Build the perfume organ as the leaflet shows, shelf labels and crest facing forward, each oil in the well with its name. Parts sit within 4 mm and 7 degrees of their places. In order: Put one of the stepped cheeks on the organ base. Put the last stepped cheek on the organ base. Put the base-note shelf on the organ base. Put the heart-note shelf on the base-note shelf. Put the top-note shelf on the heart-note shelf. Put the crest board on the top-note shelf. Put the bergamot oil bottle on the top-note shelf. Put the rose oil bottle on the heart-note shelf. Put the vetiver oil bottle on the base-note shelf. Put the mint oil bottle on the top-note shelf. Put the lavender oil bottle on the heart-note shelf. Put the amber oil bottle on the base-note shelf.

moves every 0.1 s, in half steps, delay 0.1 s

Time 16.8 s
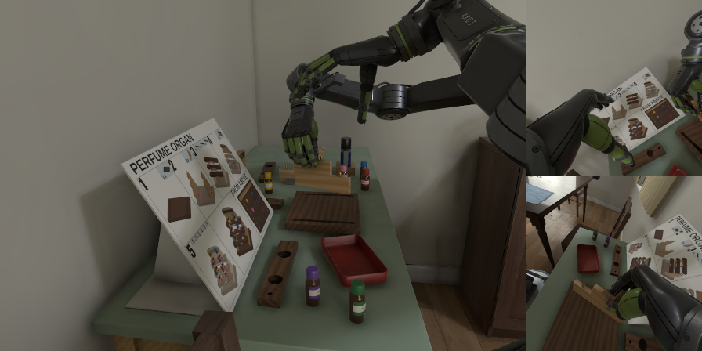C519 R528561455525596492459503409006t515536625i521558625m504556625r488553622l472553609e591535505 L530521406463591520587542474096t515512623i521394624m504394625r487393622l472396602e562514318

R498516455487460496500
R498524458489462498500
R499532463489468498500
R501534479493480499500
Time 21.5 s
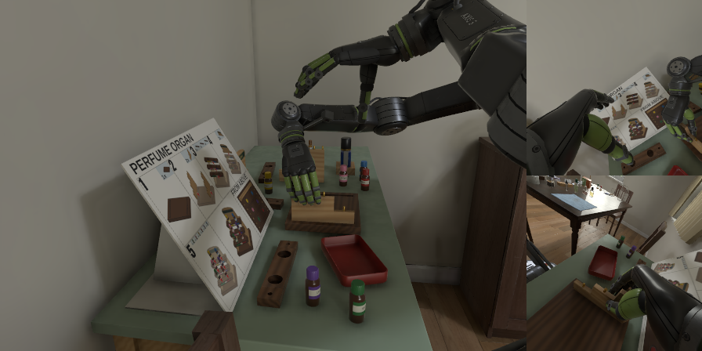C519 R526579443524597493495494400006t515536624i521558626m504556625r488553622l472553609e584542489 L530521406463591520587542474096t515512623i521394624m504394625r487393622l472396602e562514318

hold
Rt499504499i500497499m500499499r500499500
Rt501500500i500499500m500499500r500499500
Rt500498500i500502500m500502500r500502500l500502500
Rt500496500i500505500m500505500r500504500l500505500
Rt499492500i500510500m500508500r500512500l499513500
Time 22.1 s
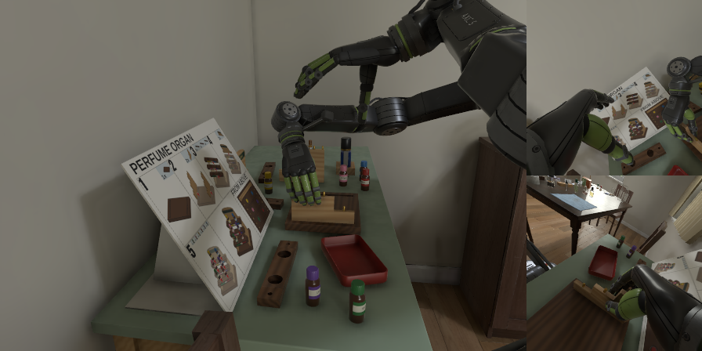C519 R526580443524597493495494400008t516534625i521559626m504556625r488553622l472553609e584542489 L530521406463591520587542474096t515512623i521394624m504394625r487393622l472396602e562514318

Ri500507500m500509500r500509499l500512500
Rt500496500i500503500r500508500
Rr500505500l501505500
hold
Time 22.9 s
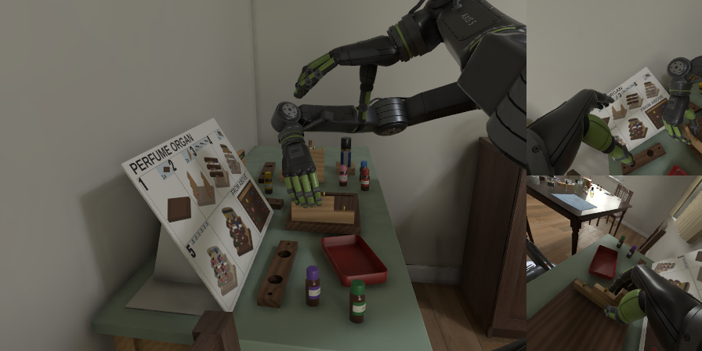C519 R526579443525597493495494400025t515527625i521566626m504567625r488567622l473569609e584542489 L530521406463591520587542474096t515512623i521394624m504394625r487393622l472396602e562514318

R503446500
R503440500
R503436500
R503438503502504504500
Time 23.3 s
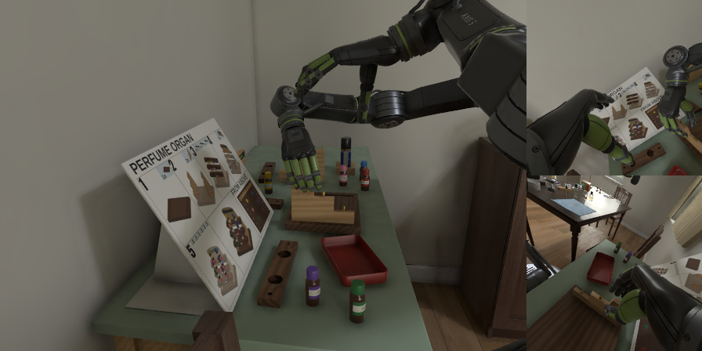C519 R527568443525597493495494400025t515527625i521566626m504567625r488567622l473569609e583537490 L530520406463591520587542474096t515512623i521394624m504394625r487393622l472396602e562514318

R507452510505512507500
R512468522506520511500t500499500i500501500m500501500r500501500l500501500
R514482529508526515500
R516488533508530518500e542506566
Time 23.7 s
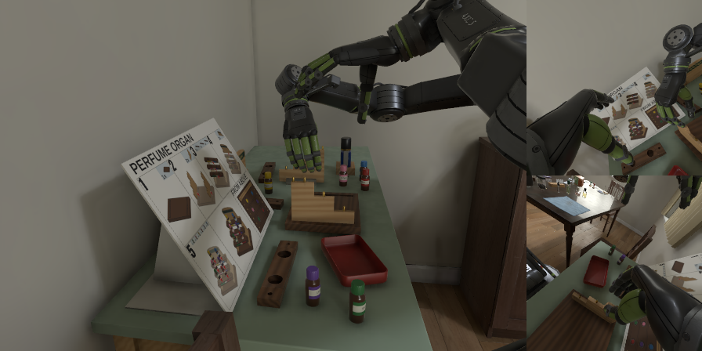C519 R527558445519598494487496401025t515527625i521567626m504567625r488567622l473569609e586534497 L530521406463591520587542474096t515512623i521394624m504394625r487393622l472396602e562514318

R516490533506532520500
R517492532506532520500
R515492531504532520500
R513492531502532521500
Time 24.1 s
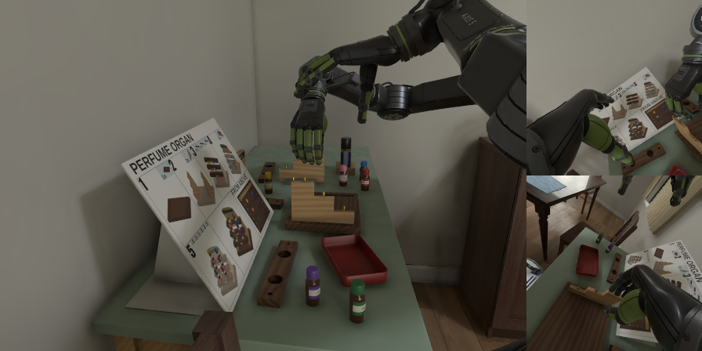C519 R530556452503600497464498407026t515526625i521567626m504568625r488568622l472569609e596535511 L530521406463591520587542474096t515512623i521394624m504394625r487393622l472396602e562514318

R514494532502532521500
R517492532501532520500
R516492533499532518500
R514494532498534517500
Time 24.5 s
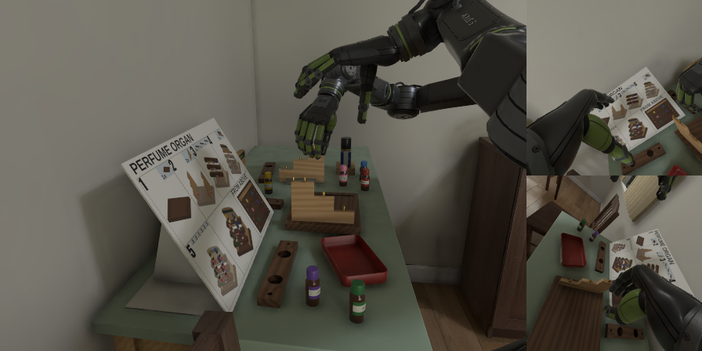C519 R532555460487599500443492418026t515526625i521567626m504568625r488568622l472569609e607537521 L530521406463591520587542474096t515512623i521394624m504394625r487393622l472396602e562514318

R514494532498534517500
R516492533496534516500
R516492533495534514500
R514492535495534514500
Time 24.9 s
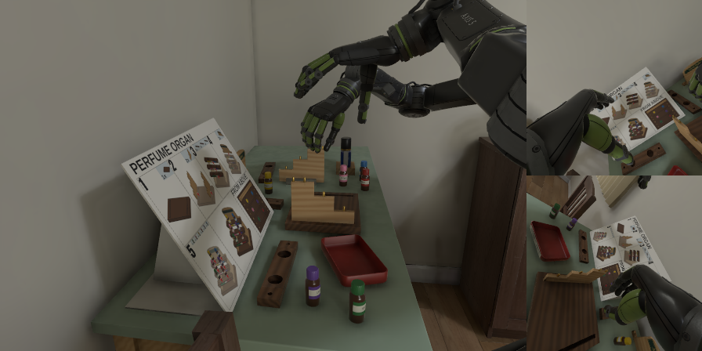C519 R535554467474597503426482436026t515526625i521567626m504568625r488568622l472569609e619537528 L530521406463591520587542474096t515512623i521394624m504394625r487393622l472396602e562514318

R514492535495534514500
R514492535493536513500
R514494535492536512500
R513494536492536509500
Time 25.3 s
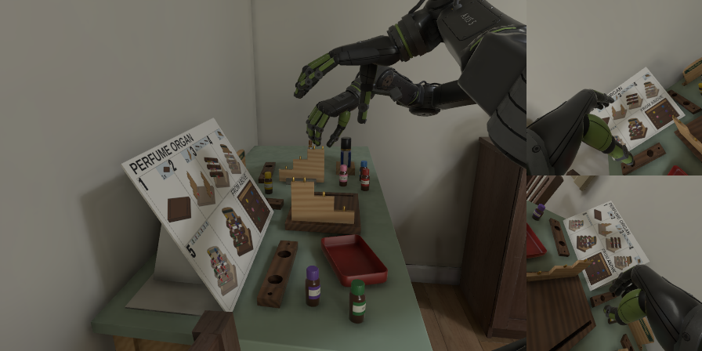C519 R537552475465593506414470458026t515526625i521567626m504568625r488568622l472569609e628538532 L530521406463591520587542474096t515512623i521394624m504394625r487393622l472396602e562514318

R513492536490536507500
R514492535490536507500
R514492535490534507500
R514492538490536507500
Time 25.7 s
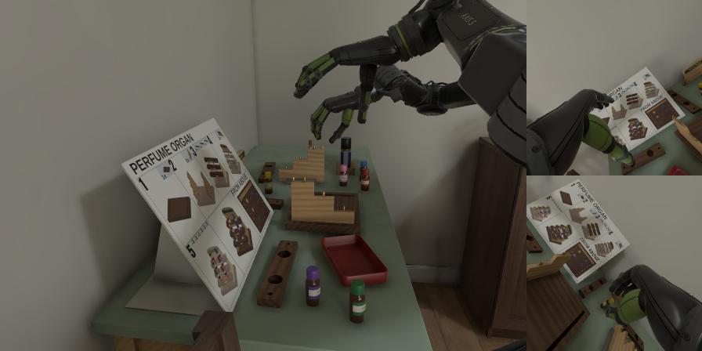C519 R540551484461591509409462486026t515526625i521567626m504568625r488568622l472569609e635538534 L530521406463591520587542474096t515512623i521394624m504394625r487393622l472396602e562514318

R514490538489536506500e513494504
R513492536490536505500e507494504
R513492536490536505500
R513492536489536503500
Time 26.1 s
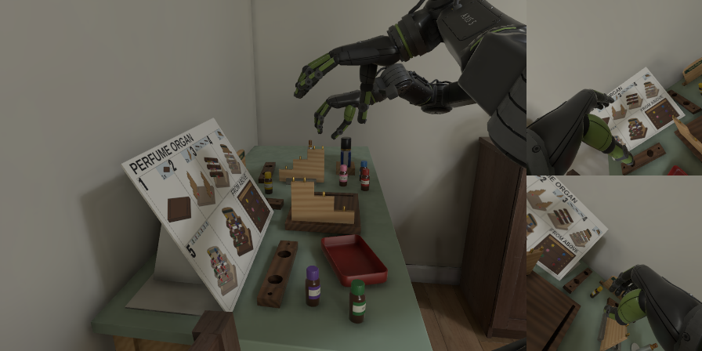C519 R543549492459590512411457514026t515526625i521567626m504568625r488568622l472569609e638537535 L530521406463591520587542474096t515512623i521394624m504394625r487393622l472396602e562514318

R513492536489536503500
R514490535490536505500
R514492532492532503500
R509494522493524502500
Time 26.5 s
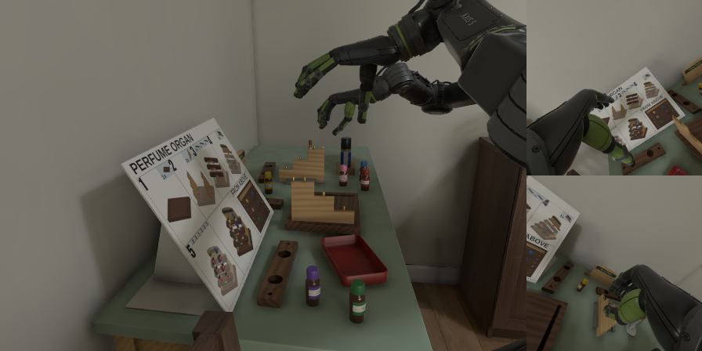C519 R545548501459590515420457541026t515526625i521567626m504568625r488568622l472569609e638538535 L530520406463591520587542474096t515512623i521394624m504394625r487393622l472396602e562514318

R505496510
hold
hold
hold
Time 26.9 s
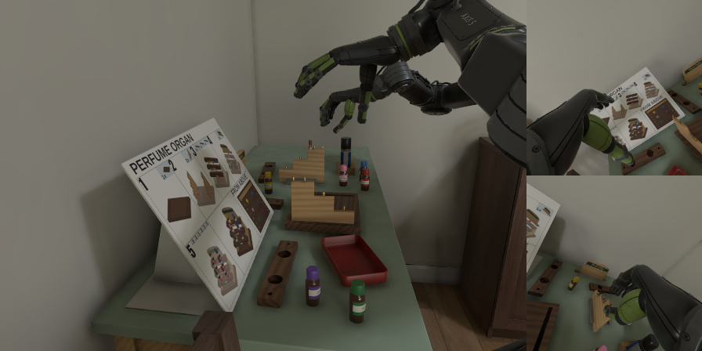C519 R547548504460590516425458551026t515526625i521567626m504568625r488568622l472569609e638538534 L530520406463591520587542474096t515512623i521394624m504394625r487393622l472396602e562514318

hold
hold
R501498496
hold
R500498497
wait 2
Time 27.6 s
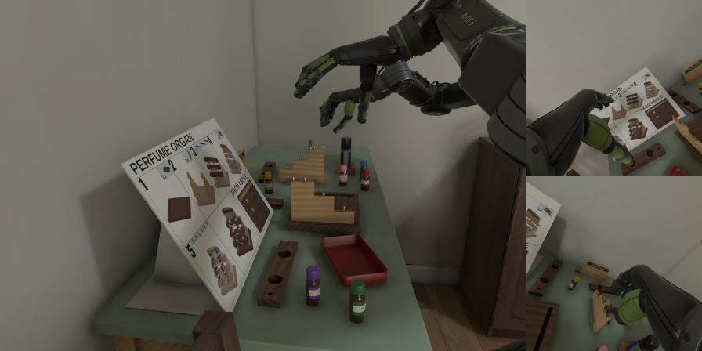C519 R546548504460590516425458551026t515526625i521567626m504568625r488568622l472569609e638538534 L530521406463591520587542474096t515512623i521394624m504394625r487393622l472396602e562514318

R503496497
R503486497e497490500 L503488497e500490500
R501470499e497476500 L503472497e499476501
R501456499e496464499 L501456499e499464501
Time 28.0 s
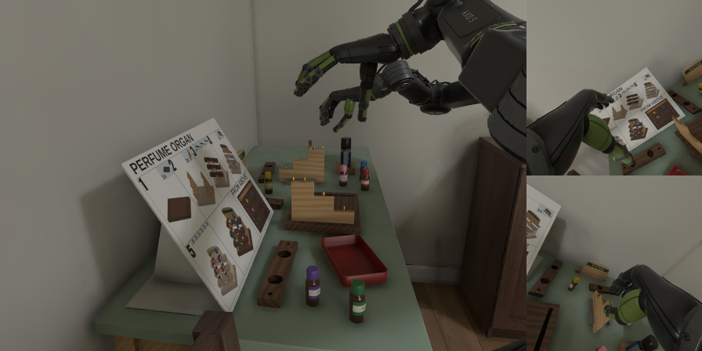C519 R546546504460590516425458551026t515526625i521567626m504568625r488568622l472569609e637537534 L530519406463591520587542474096t515512623i521394624m504394625r487393622l472396602e562513318

R501452499e496462499 L501454499e499460501
R501458499e499464499 L503460497e499462501
R501460499500502500500e499462499 L503460497e500462500
R503456497e499456499 L501456499e500458500
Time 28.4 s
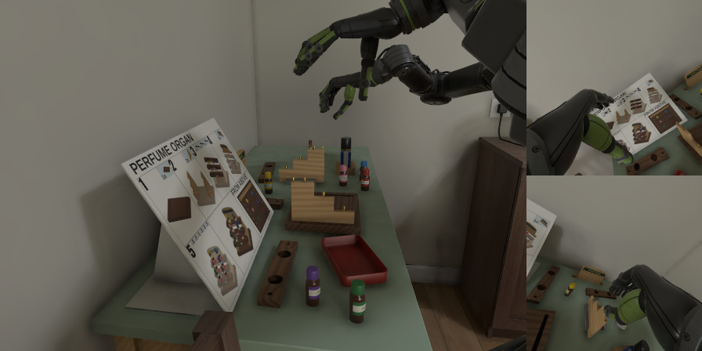C519 R546536504460590517425458551026t515526625i521567626m504568625r488568622l472569609e637529534 L530509406463591520587541474096t515512623i521394624m504394625r487393622l472396602e562505318

R503460497e501456501 L501460499e500458500
R503472497e504466501 L503474497e501468499
L503488497
hold
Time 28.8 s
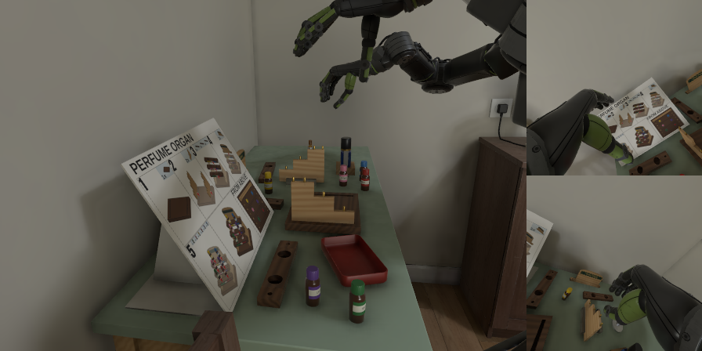C519 R546529504460590517425458551026t515526625i521567626m504568625r488568622l472569609e637520534 L530502406463591520587542474096t515512623i521394624m504394625r487393622l472396602e562496318

hold
R501496499
hold
R499502501499504499500
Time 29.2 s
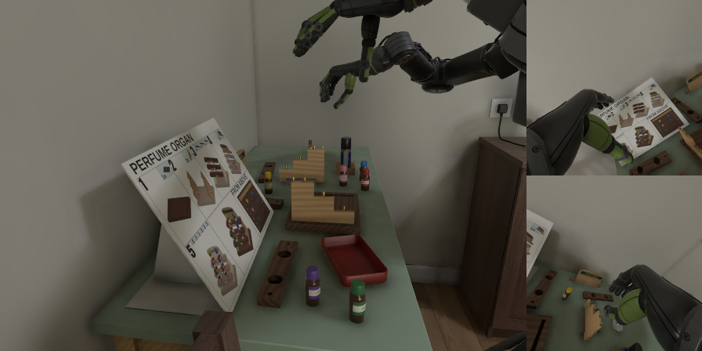C519 R546530504460590517425458551026t515526625i521567626m504568625r488568622l472569609e637520534 L530503406463591520587542474096t515512623i521394624m504394625r487393622l472396602e562496318

R493514510493514496500
R488524516487522496500
R484532520484528494500
R484534523484532491500
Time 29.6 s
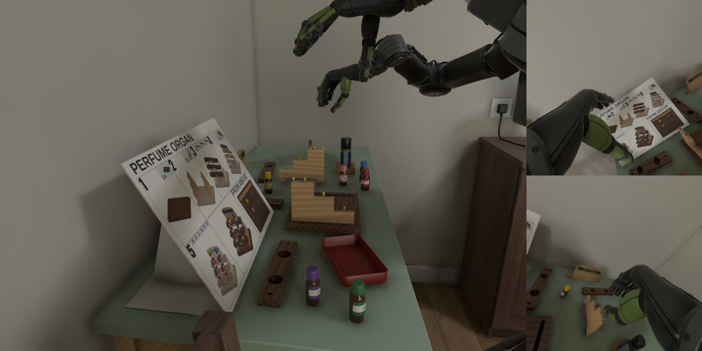C519 R544534507465592515431464563026t515526625i521567626m504568625r488568622l472569609e634522533 L530503406463591520587542474096t515512623i521394624m504394625r487393622l472396602e562496318

R483532525486532492500
R484532523487532493500
R484534523487532491500
R484534523487532491500
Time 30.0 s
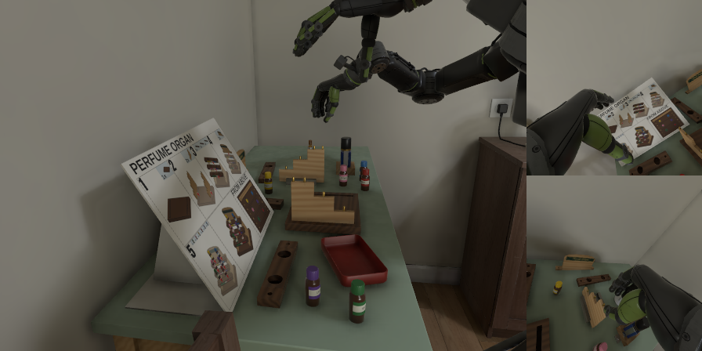C519 R541542512474596511447476581026t515526625i521567626m504568625r488568622l472569609e627527529 L530503406463591520587542474096t515512623i521394624m504394625r487393622l472396602e562496318

R484534523488532492500
R484534523490534491500
R483534525490534491500
R481534523491532489500
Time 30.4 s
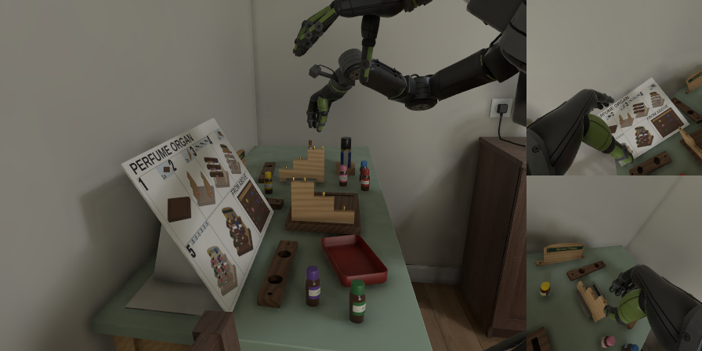C519 R537551518483598506468488594026t515526625i521567626m504568625r488568622l472569609e620531524 L530503406463591520587542474096t515512623i521394624m504394625r487393622l472396602e562496318

R484532523493532490500
R484534523493534490500
R483534525494534489500e456494471
R484532520494530489500
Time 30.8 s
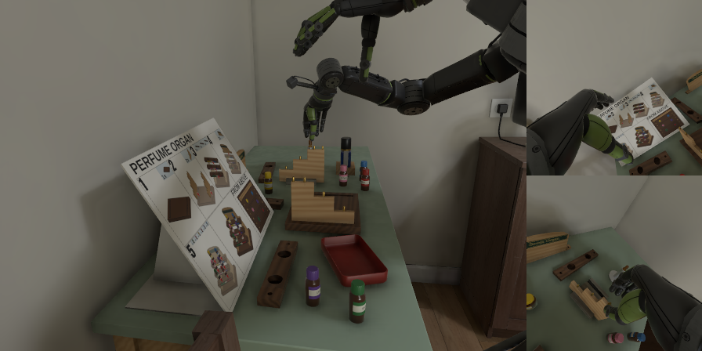C519 R533559523492600502492497600026t515526625i521567626m504568625r488568622l472569609e612533518 L530503406463591520587542474096t515512623i521394624m504394625r487393622l472396602e562496318

R489532515497522492500
R496526507498512496500
R500512503
R503500500500502500500
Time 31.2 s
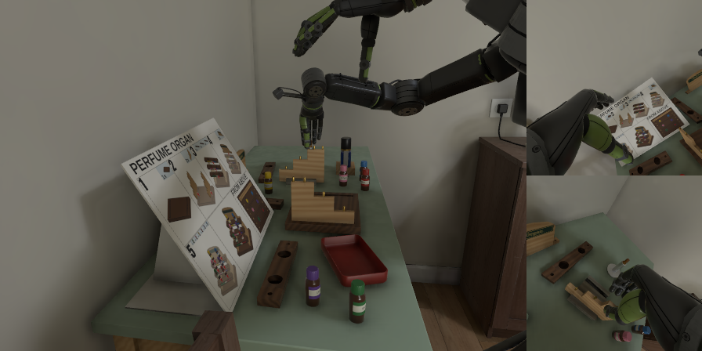C519 R531566526498600500506500600026t515526625i521567626m504568625r488568622l472569609e605533513 L530503406463591520587542474096t515512623i521394624m504394625r487393622l472396602e562496318

hold
hold
hold
R501520499
R501544499t500502500i500498500r500498500l500498500
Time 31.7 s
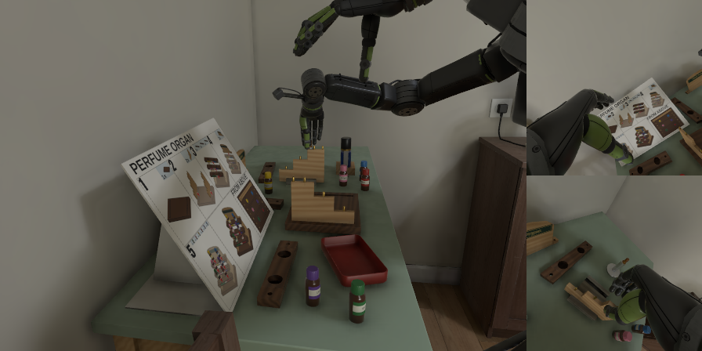C519 R531566526498600500506500600026t515526625i521567626m504568625r488568622l472569609e605533513 L530503406463591520587542474096t515512623i521394624m504394625r487393622l472396602e562496318

R503556500503500500500t500506499i500496499m500499500
R503556500t500502500i500498500m500497500r500498500
R504548498
R503532497
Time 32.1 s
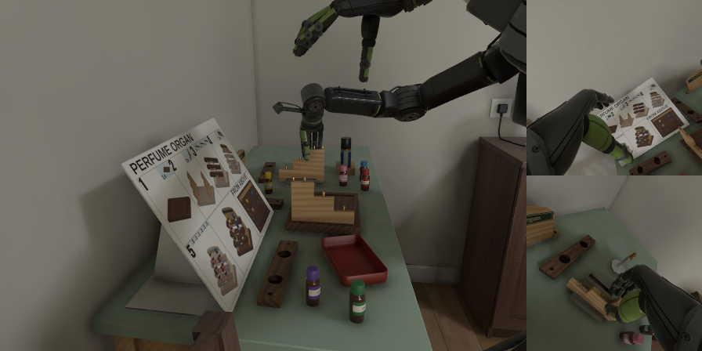C519 R531577527498600501506499600021t515530624i521564625m504566625r488566622l472568609e606537511 L530503406463591520587542474096t515512623i521394624m504394625r487393622l472396602e562496318

R501516499
hold
hold
Rt500505500i500494500m500495500r500495500l500495500
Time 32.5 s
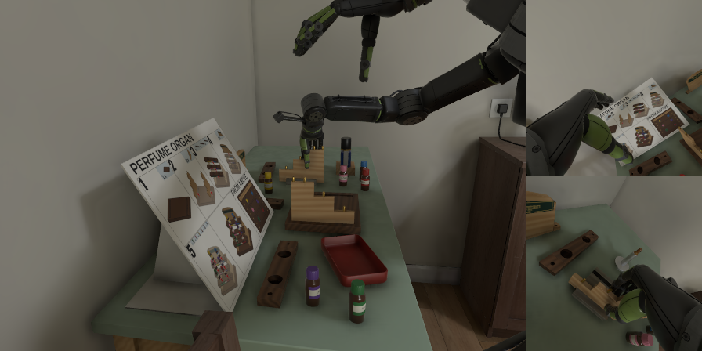C519 R531582527498600501506499600021t515529625i521565626m504565625r488566621l472568609e607539510 L530503406463591520587542474096t515512623i521394624m504394625r487393622l472396602e562496318

hold
Rt500506500i500493500m500495500r500495500l500494500
Rt500505500i500493500m500495500r500495500l500494500
Rt500505500i500493500m500495500r500495500l500494500
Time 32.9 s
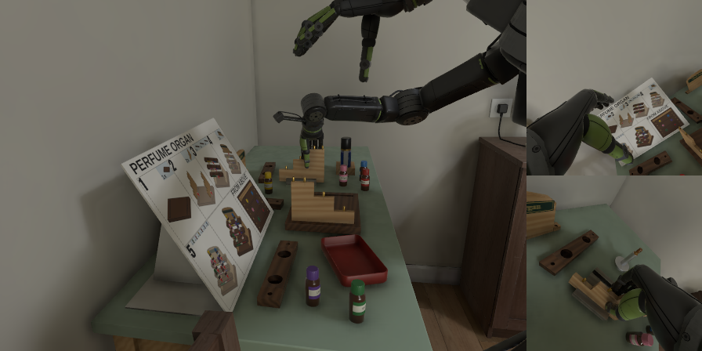C519 R531582527498600501506499600010t515534625i521559626m504559625r488560622l472562609e607539510 L530503406463591520587542474096t515512623i521394624m504394625r487393622l472396602e562496318

Rt500501499i500498499m500495500r500495500l500494500
Rm500495500r500495500l500494500
Rt500505499i500496499m500499500r500493500l500494500
Rt501511498i500492499m500500499r500493500
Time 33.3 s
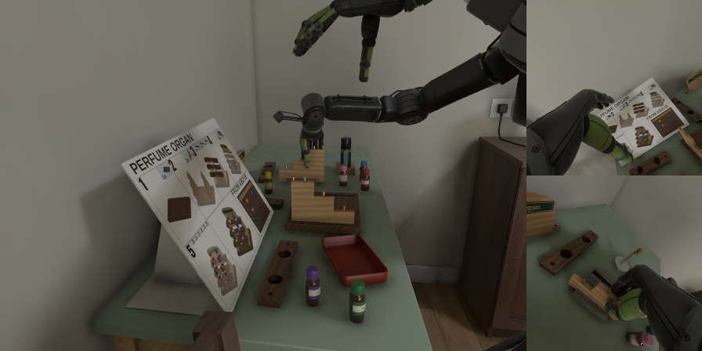C519 R531582527498600501507499600008t515533625i521557626m504554626r488554622l472554610e607539510 L530503406463591520587542474096t515512623i521394624m504394625r487393622l472396602e562496318

Rt501516496i500490498m500499498
R501494499t501518494i499489496m500497498r501497499l501499500
R501480499i499490496r501496498
R501464499m500498499
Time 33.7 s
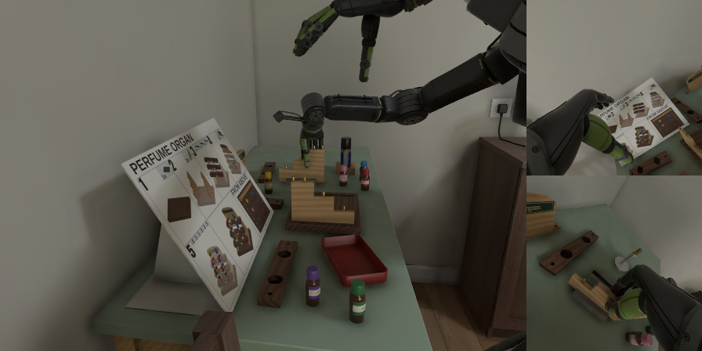C519 R531581527498600501506499600005t515535625i521555627m504554625r487551623l472551610e607539510 L530503406463591520587542474096t515512623i521394624m504394625r487393622l472396602e562496318

R504452498
R503452497i499489496
R501468499
R503486500
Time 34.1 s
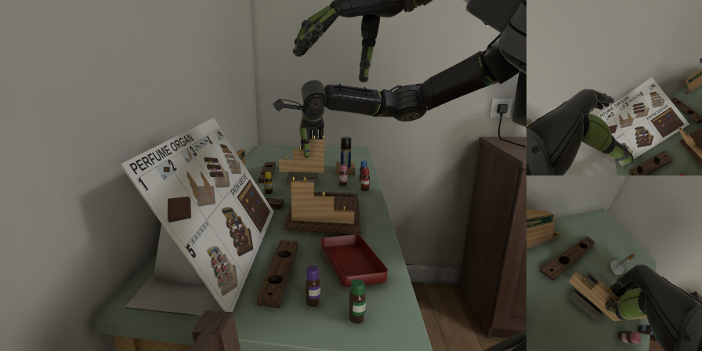C519 R531572526498600501506499600005t516535625i522556627m504554625r487551623l473550610e606536511 L530503406463591520587542474096t515512623i521394624m504394625r487393622l472396602e562496318

R503496500
hold
hold
hold
R502496491499486499500t500515495m500499500
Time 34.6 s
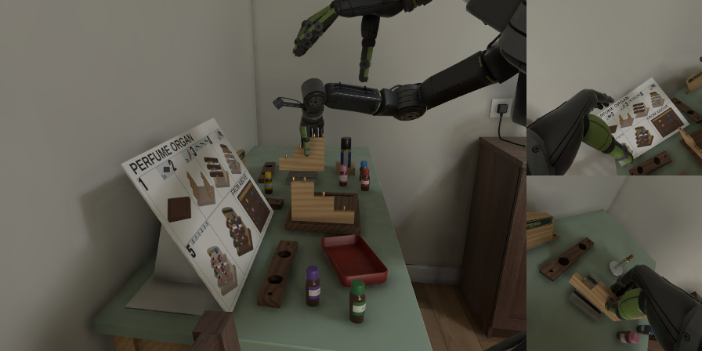C519 R531572527498600501506499600005t516535625i522556627m504554625r487551623l473550610e606536511 L530503406463591520587542474096t515512623i521394624m504394625r487393622l472396602e562496318

R504496484499472499500t500514496i499490497e516496518
R505496483500464500500t500513496
R505496483500462500500i499491497m500499500
R503496481499460499500t499512496
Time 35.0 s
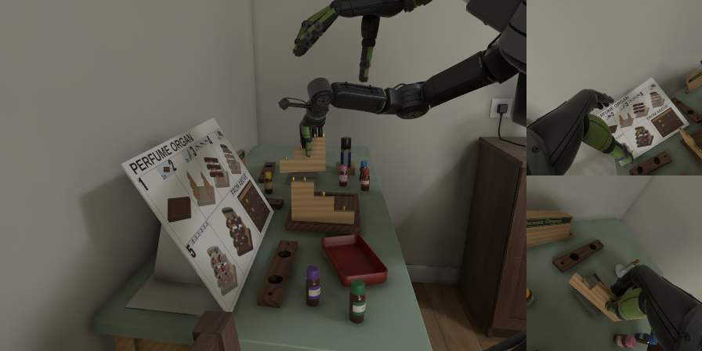C519 R531572524499600500485499599006t516534625i522556627m504554625r487551622l473550610e610536515 L530503406463591520587542474096t515512623i521394624m504394625r487393622l472396602e562496318

R505498480499460499500
R505496480499460499500
R505496480497460500500i499492497m500500499
R503496481497462500500
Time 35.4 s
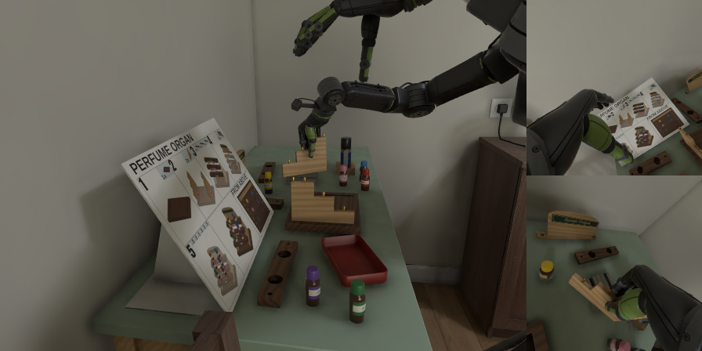C519 R532572520500600500456500590006t515534625i521555627m504554625r487550622l473550610e616536519 L530503406463591520587542474096t515512623i521394624m504394625r487393622l472396602e562496318

R503496481500462500500
R503496481500460500500m500500501
R506496481497460500500r501496498
R506494481497460500500m500498500e521486519
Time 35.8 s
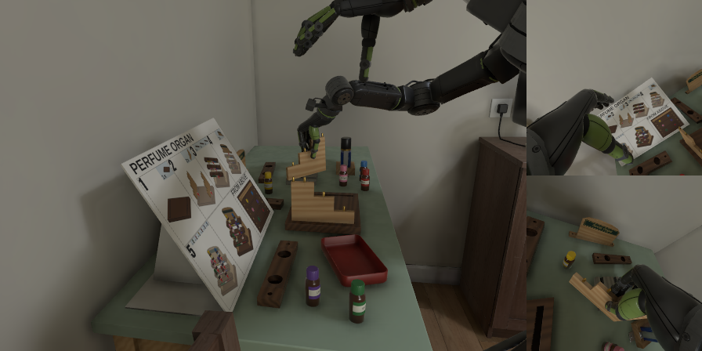C519 R532572516501600500431501573006t515534625i521556627m504555625r487550622l473550610e621535522 L530503406463591520587542474096t515512623i521394624m504394625r487393622l472396602e562496318

R503496481497462500500
R503496481497462500500
R505496480497460500500
R505496480497460500500
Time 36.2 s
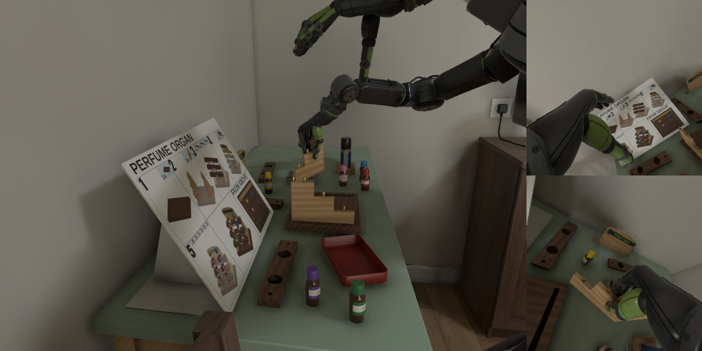C519 R533571512502600499413502549006t515534625i521556627m504554625r488550622l473550610e626532526 L530503406463591520587542474096t515512623i521394624m504394625r487393622l472396602e562496318

R503496481497462500500
R503496481497462500500
R503496481499462501500
R503494481499460501500
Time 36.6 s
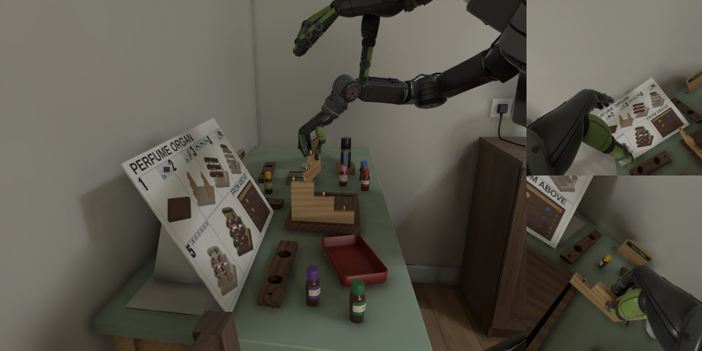C519 R533571508502600498402503521006t515534625i521556627m504554625r488550622l473550610e629531528 L530503406463591520587542474096t515512623i521394624m504394625r487393622l472396602e562496318

R505496480497460500500
R505496480497462500500
R503496481497462500500
R503494481497460500500
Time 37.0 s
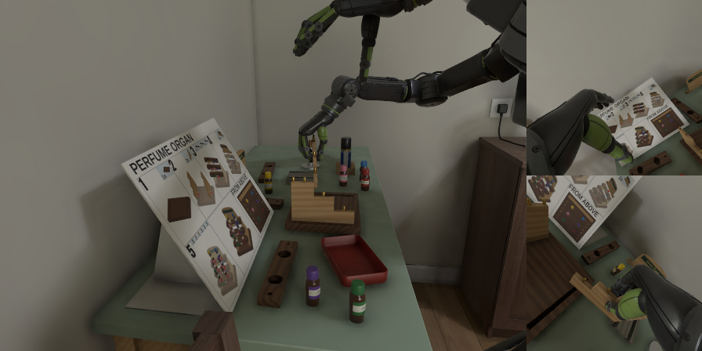C519 R534571504503600497400503491006t515534625i521556627m504554625r488550622l473550610e630530529 L530503406463591520587542474096t515512623i521394624m504394625r487393622l472396602e562496318

R503496481497460500500
R505496480497462500500
R505496480497462500500
R505496480497460500500
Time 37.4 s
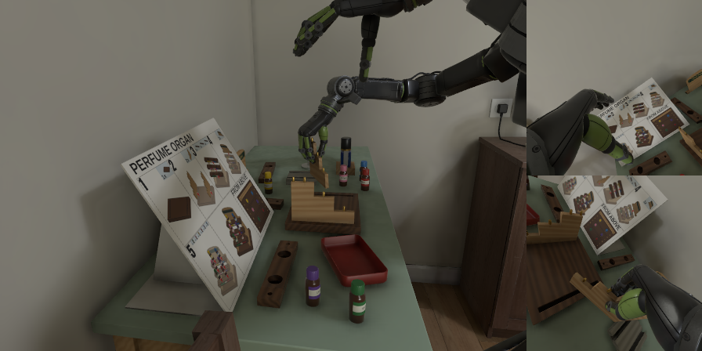C519 R534571500504600497408503462006t515534625i521556627m504554625r488550622l473550610e628529528 L530503406463591520587542474096t515512623i521394624m504394625r487393622l472396602e562496318

R503496481497460500500
R505496480497460500500t499511497m500499499r500497498
R505496480497460500500
R505496480497460500500
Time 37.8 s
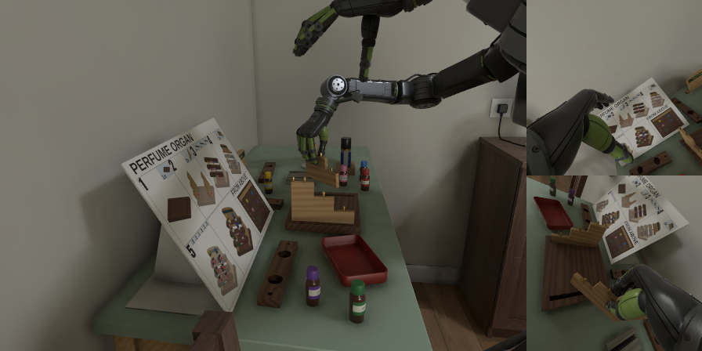C519 R535571496505600496423502436006t515534625i521556627m504554625r487550622l473550610e624530526 L530503406463591520587542474096t515512623i521394624m504394625r487393622l472396602e562496318

R505496480497462500500
R505498480497462500500e471496484
R503498481499460501500
R503496481496460502500
